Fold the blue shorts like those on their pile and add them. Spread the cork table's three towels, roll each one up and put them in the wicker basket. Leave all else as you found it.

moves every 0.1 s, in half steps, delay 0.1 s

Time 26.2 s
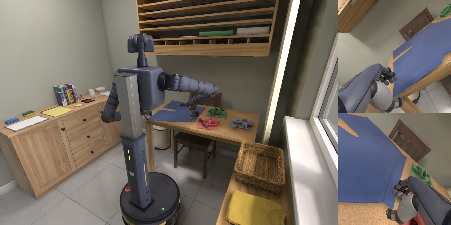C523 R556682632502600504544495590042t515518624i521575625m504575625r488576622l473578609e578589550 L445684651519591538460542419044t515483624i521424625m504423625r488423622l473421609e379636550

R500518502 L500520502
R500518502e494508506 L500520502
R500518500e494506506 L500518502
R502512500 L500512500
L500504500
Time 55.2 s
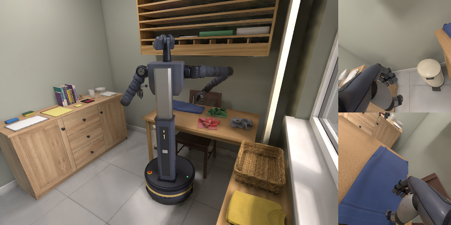C523 R585666707497600502424497564047t515516624i521577626m504578625r488578622l472580609e632572634 L415655734500600509499509400037t515479624i521428625m504427625r488427621l472425609e395633631

R547516470502470502500 L479502439500490500500
R539514476502474502500 L481502449498492500500
R521508487 L491500474
R506502498500496500500 L498500494
hold
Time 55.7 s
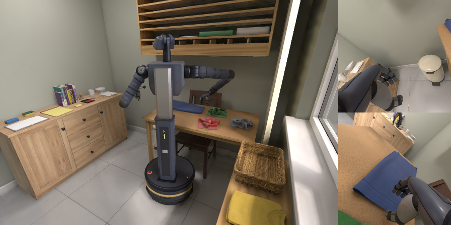C523 R595669700495600503411494545047t515516624i521577626m504578625r488578622l472580609e633577628 L411655720500600509506509401037t515479624i521428625m504427625r488427621l472425609e396631616

hold
hold
R496518500
R492534502502500502500
R490540504502500504500
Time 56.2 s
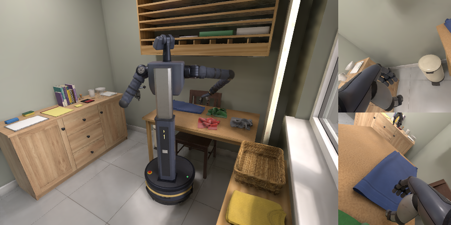C523 R595670700495600502411494545047t515516624i521577626m504578625r488578622l472580609e633578629 L411655720500600509506509401037t515479624i521428625m504427625r488427621l472425609e396631616

R488540505502498504500
R490540503502498504500
R490538503502500504500e491522516
R494528502
R498520502
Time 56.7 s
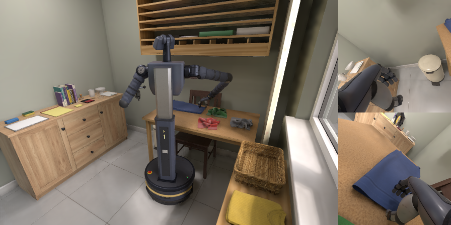C523 R592681701491600504411490544047t515516624i521577626m504578625r488578622l472580609e631585633 L411655720500600508506508401037t515479624i521428625m504427625r488427621l472425609e396631616

R500516500
R500514498
R500514498
R500514500
hold
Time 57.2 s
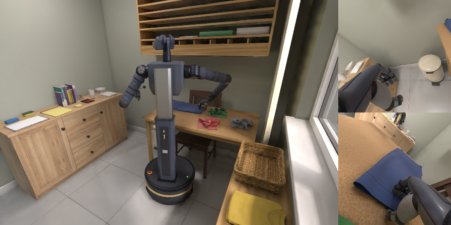C523 R592686701491600504411490544047t515516624i521577626m504578625r488578622l472580609e629588635 L411655720500600508506508401037t515479624i521428625m504427625r488427621l472425609e396631616

hold
hold
Rt500506500i500495500m500495500r500495500l500496500
hold
Ri500494500m500495500r500495500l500496500
Rt500504500i500494500m500495500r500495500l500496500
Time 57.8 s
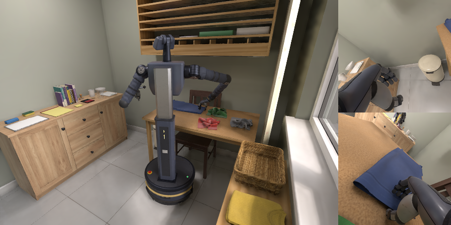C523 R591687701491600504411490544040t515519624i521574626m504575625r488574622l472577609e629588635 L411655720500600508506508401037t515479624i521428625m504427625r488427621l472425609e396631616

Rt500504500i500494500m500495500r500495500l500496500
Ri500493500m500495500r500495500l500496500
Rt500504500i500492499m500494499r500495500l500495500
Ri500492499m500494499r500495500l500495500
Rt500504500i500491499m500494500r500495500l500495500
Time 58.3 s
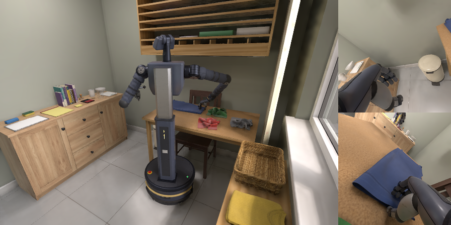C523 R591687702491599505411490544030t515524624i521569626m504570626r488567622l472571609e629588635 L411655720500600508506508401037t515479624i521428625m504427625r488427621l472425609e396631616

Rt500504500m500495500r500495500l500494500
Rt500504500i500497499m500495500r500495500l500494500
Rt500504500m500494499r500494500l500494500
Rt500505500m500494499r500494500l501494500
Rt500505500m500498500r500494500l501494500
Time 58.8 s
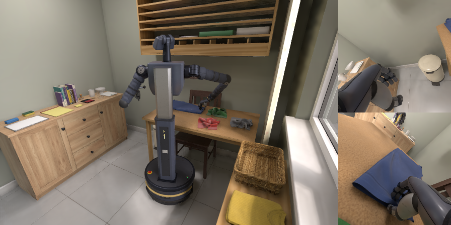C523 R591686702491599505411489544021t515529624i521565626m504565626r488559622l472561610e629588635 L411655720500600508506508401037t515479624i521428625m504427625r488427621l472425609e396631616

Rt500506500i500499500r500494500l500494500
Rt500506500m500499499r500494499l500494500
Rt500507499r500494499l500494500
Rt500508499r500495499l500495499
Rt500508499
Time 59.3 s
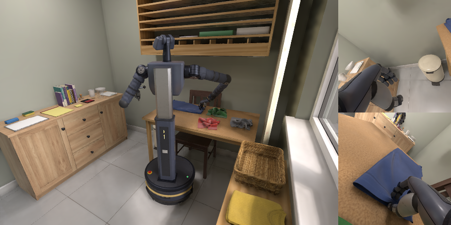C523 R591686702491599505411490544017t515533625i521565626m504565626r488550622l472552610e629588635 L411655720500600508506508401037t515479624i521428625m504427625r488427621l472425609e396631616

Rt501511497i500494499m500497499r500509500l500507500
Rt503522491i500487496m500493497r500509500l500510500
Rt504530485i499481493m500490496
R502506498t503523488
R500504498500500500500
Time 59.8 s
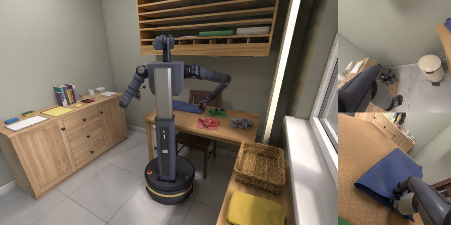C523 R591687702491599505411490544000t516547621i521561625m504562624r488556621l472558609e629588635 L411655720500600508506508401037t515479624i521428625m504427625r488427621l472425609e396631616

R498504500500500502500
R496504502500500502500
R496504502500500502500e498514494
R494504502502500504500e497516490
R496504502e498512492
